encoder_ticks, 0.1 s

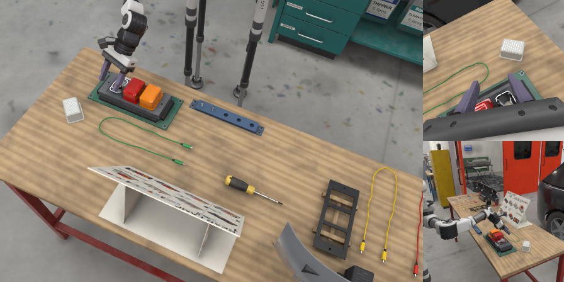R joints 92 97 -93 117 -121 64 64, 727 -308 128, 56 -31 -77, -48 -88 1, 57. Torso joints 672. Base. Camera 1458 122 1106, -52 -4 -86, -20 98 8
3093,3147,991,3383,675,2772,2772,57,672,0,0,2048

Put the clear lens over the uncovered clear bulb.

3053,3137,982,3310,628,2802,2837,94,672,0,0,2048
